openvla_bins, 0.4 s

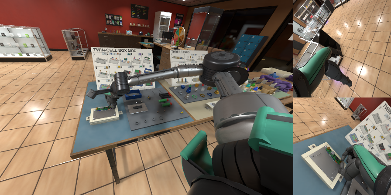R -189 47 525, -13 78 61, -60 -55 58, 0, tips 16 35 106, 20 55 108, 7 44 73, -10 40 65, -21 40 58. L -550 45 29, -9 81 59, 95 25 -20, 96, tips 15 12 123, 21 -106 124, 4 -106 125, -13 -107 122, -28 -104 102. Base. Head -40 30. Camera 400, 9 -81 -59

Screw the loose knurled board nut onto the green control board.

128 128 128 128 128 128 9 129 122 129 125 136 129 128 128 128 128 128 128 128 128 128 128 128 128 128 128 128 255 128 128 128 128 128 128 128 128 128 128 128 128 128 128 128 128 128 128 128 128
